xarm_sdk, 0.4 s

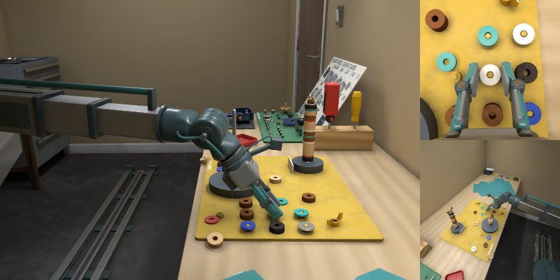R 774 -425 33, 57 -21 -80, -34 -94 0, 32. Base. Camera 448 -1092 424, 25 92 -30, 96 -27 -3
arm.set_servo_cartesian([774.1, -424.8, 32.8, -180.0, -37.1, -20.2])
arm.set_gripper_position(285)
base.move(0.0, 0.0, 0.0)

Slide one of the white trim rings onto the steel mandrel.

arm.set_servo_cartesian([774.2, -424.8, 35.8, -179.9, -37.1, -20.2])
arm.set_gripper_position(209)
base.move(0.0, 0.2, 0.0)
